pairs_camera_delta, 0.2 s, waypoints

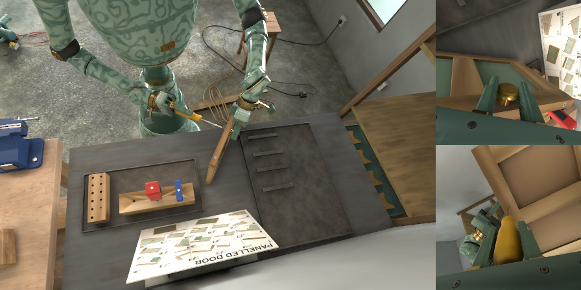R -104 -113 849, 92 40 -6, -3 22 98, 31. L 66 -42 837, -24 74 63, -29 56 -77, 30. Base. Camera 961, 11 -42 -90

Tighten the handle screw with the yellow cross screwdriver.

R: position x=+7 y=+3 z=+0 rotation rx=+0.9 ry=+0.6 rz=-0.2 grip=-10 | L: position x=+0 y=+0 z=+0 grip=-29 | base forward=+0 left=+0 turn_left=+0.0
